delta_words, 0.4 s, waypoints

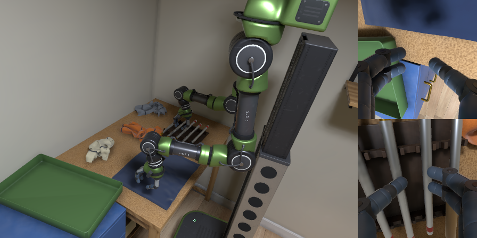R 116 860 1304, -18 98 10, -84 -21 50, 26, tips 0 -22 145, 12 21 146, -12 21 147. L -51 818 753, -32 93 19, 80 37 -46, 30, tips 0 24 146, 12 -23 146, -12 -23 146. Base. Camera 939, 7 52 85, 99 -13 0

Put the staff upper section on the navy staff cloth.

R left 3 down 28 away 39 tipnear 2 tipright 3 open 1t500500500i500500500m500500500 L left 30 up 20 away 1 tipaway 1 tipleft 3 close 1t500500500i500500500m500499500 B500500500
